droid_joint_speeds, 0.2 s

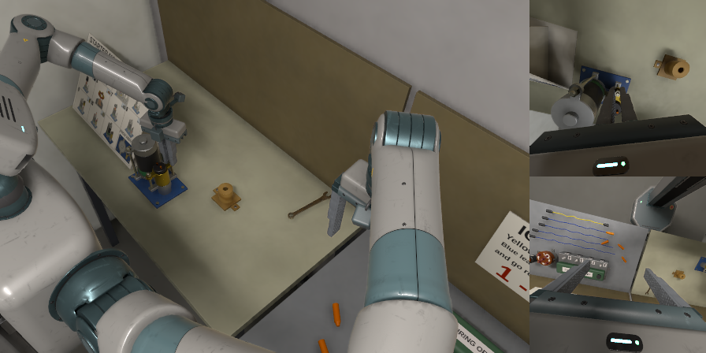R joints -6 122 26 114 -54 91 -146, 424 -429 537, 0 0 -100, 0 100 0, 128. L joints 90 54 -115 114 79 -67 -99, 523 310 124, 0 0 -100, 33 -94 -1, 12. Torso joints 879. Base. Camera 11 -585 1202, 47 45 -76, 69 -72 1

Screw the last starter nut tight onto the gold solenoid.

[0.00, 0.00, 0.00, 0.00, 0.00, 0.00, 0.00, 0.00, 0.00, 0.00, 0.00, 0.01, 0.00, 0.00, -0.01, 1.00, 0.000, 0.000, 0.000, 0.00]
